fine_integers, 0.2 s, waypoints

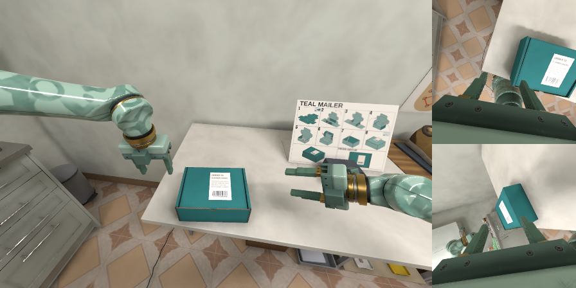R 432 -223 1033, 47 77 -44, -22 -37 -90, 70. L 467 178 1051, 10 -1 -99, -1 -100 1, 69. Base. Head 0 38. Camera 149 0 1396, 79 0 -62, 0 -100 0
43216,-22272,103292,-19645,5465,-3515,6978,46699,17769,105097,31272,-203,1627,6947,0,0,0,-17,6621

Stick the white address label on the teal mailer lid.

done
